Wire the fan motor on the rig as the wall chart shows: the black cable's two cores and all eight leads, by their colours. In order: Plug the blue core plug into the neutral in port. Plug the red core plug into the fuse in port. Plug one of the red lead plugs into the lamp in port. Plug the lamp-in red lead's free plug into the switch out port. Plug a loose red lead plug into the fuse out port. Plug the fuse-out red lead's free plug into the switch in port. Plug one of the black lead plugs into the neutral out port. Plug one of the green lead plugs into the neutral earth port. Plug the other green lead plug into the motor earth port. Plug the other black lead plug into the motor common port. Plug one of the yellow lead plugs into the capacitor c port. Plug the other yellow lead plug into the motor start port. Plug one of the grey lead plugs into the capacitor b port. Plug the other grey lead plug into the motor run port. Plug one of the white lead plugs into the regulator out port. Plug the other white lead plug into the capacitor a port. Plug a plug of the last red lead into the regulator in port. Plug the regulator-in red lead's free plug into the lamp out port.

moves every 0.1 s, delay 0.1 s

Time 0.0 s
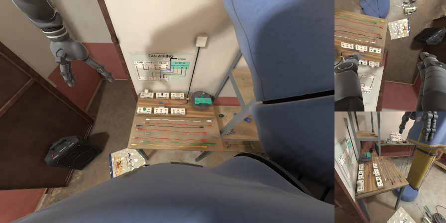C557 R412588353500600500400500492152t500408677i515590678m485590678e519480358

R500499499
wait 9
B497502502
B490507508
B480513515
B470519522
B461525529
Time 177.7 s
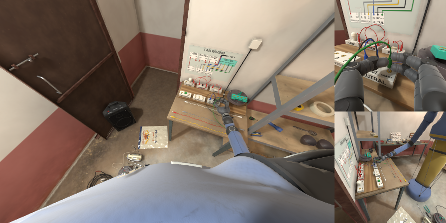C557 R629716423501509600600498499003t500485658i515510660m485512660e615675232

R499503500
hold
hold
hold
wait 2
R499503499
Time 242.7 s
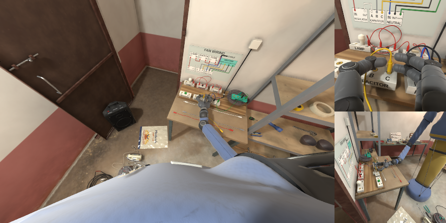C557 R595717438522509597598497478010t500483659i515516660m485516660e608678254

Rt500499500i500495500m500499500
Ri500495500
Ri500495500
Ri500494500
Ri500494500m500501500
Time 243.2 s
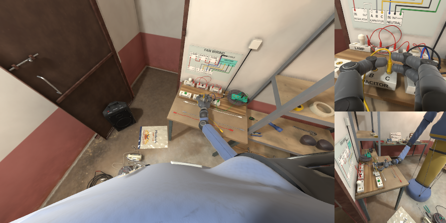C557 R595717438522509597598497478008t500482659i515509661m485515660e608678254

Ri500494499
Rt500505498i500497498m500497499
Rt500512494i500492494m500491496
Rt500515491i500489492m500488494
hold
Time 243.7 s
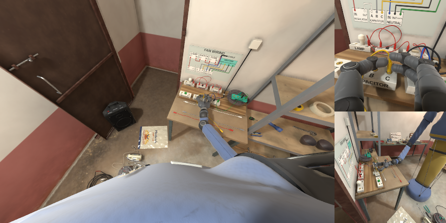C557 R595717438522509597598497478002t500485657i515506660m485513660e608678254

R500499500t500512493m500489494
R500502500t500512494i500489494
R499504500t500512494i500488493m500488494
R499507499t500513493m500487493
R499510498t500515491i500486491m500485492
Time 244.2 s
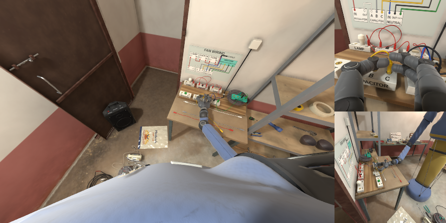C557 R595718439522509597598497478001t500487656i515506660m485514660e608678255

R499510498t500516491i500485491
Rm500485492
R499504499500500500500
R499498500m500484492
R499496500
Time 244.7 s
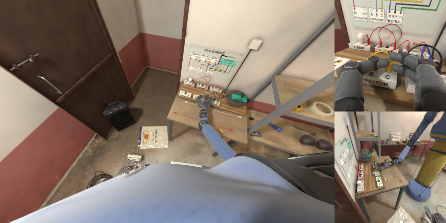C557 R595718439522509597598497478000t500487656i515506660m485513660e608678255

hold
hold
hold
hold
hold
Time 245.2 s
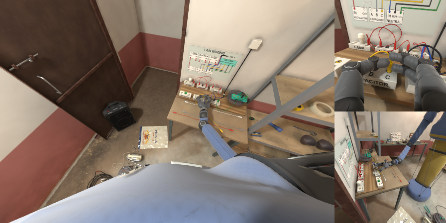C557 R595718438522509597598496478000t500487656i515506660m485513660e607678254

Rt500514492i500487491m500486492
Rt500505497i500498496m500494496
Rt500494501i500511499m500504499
Rt500490503i500514500m500507500
Rt500490503i500513500m500507500
Ri500508501
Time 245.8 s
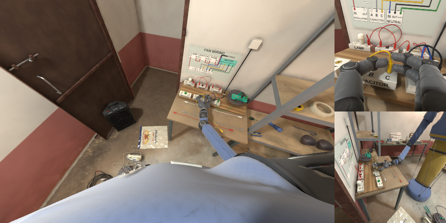C557 R595718439522509597598497478014t500480658i515517660m485518660e607678254

Rt500498500i500502500
hold
R499497496
R498496490
R496494482e507499488
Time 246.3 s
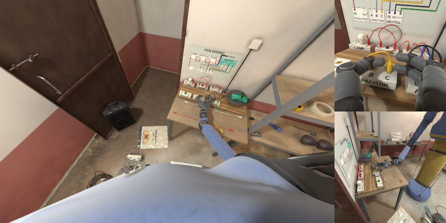C557 R595717437522509597598497478022t500477659i515521660m485521660e608678253

R494490475t500501500m500499500e509499481
R494484472e510497477
R496478471e512496476
R500473469494502496500e518492475
R503470464482504490500e522490477
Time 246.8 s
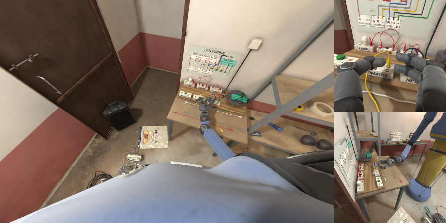C557 R593709423523512597597494477020t500478659i515521660m485521660e614676240

R507471459473505487500e524487480
R510475454470504487500e523487485
R515480450470503488500e523487489
R518485447469501490500e525485493
R521490446468499492500e529482495
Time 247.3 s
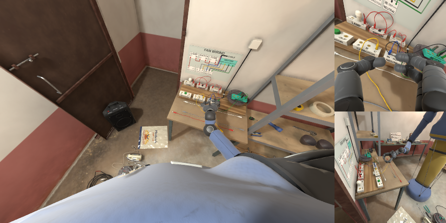C557 R599699398534552578592463484020t500478659i515521660m485520660e627669232

R524495445467498494500e529480494
R522499451470497496500e511491485
R517502463477497498500
R513504472482497499500
R511505474484497500500
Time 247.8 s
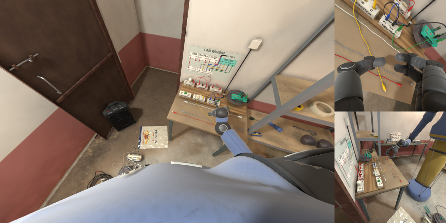C557 R608699377534578552590456507020t500478659i515521660m485520660e631665225

R512506475484497500500e445526489
R513511474483496501500e449523498
R514513474483495503500e455519504
R514516473482494504500e462515506
R516523473479492505500e463514514
